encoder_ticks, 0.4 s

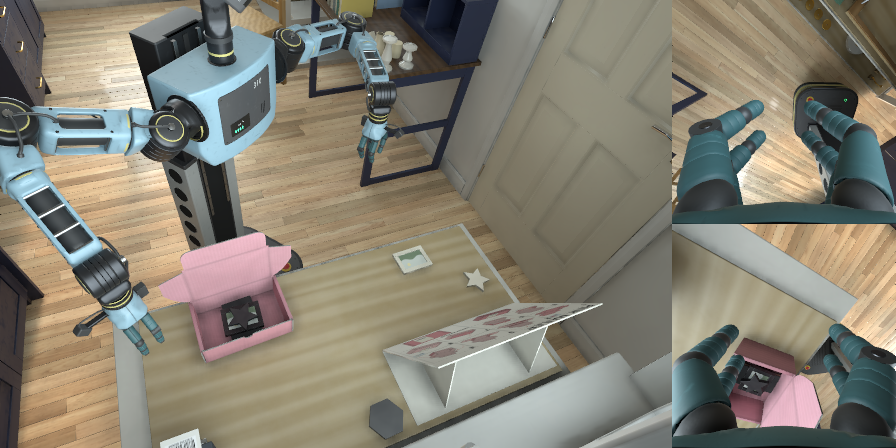R joints 49 130 -76 119 -75 62 -1, 221 -540 176, 0 0 -100, -98 17 0, 90, tips 19 -53 131, 19 53 131, -19 53 131, -19 -53 131. L joints 66 81 -76 128 -99 85 -43, 362 300 149, 0 0 -100, 0 -100 0, 39, tips 19 27 131, 19 -28 131, -19 -28 131, -19 27 131. Torso joints 678. Base. Camera 736 -702 1051, -27 58 -77, 86 51 8
2600,3524,1189,3405,1189,2751,2039,90,19,-53,131,19,53,131,-19,53,131,-19,-53,131,2799,2969,1180,3508,922,3010,1561,39,19,27,131,19,-28,131,-19,-28,131,-19,27,131,678,0,0,2048

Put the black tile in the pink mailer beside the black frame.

2600,3523,1190,3405,1189,2751,2040,90,19,-53,131,19,53,131,-19,53,131,-19,-53,131,2799,2967,1180,3505,922,3011,1560,39,19,28,131,19,-28,131,-19,-28,131,-19,28,131,678,3,0,2074
